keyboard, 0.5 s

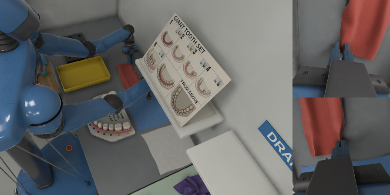R 95 1233 962, -24 86 44, 92 6 39, 3. L 25 1227 1164, 14 94 -31, -92 0 -39, 12. Base. Camera 1252, 9 81 58, 99 -10 0

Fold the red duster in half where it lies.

R> z2 L> r1 s1 x7
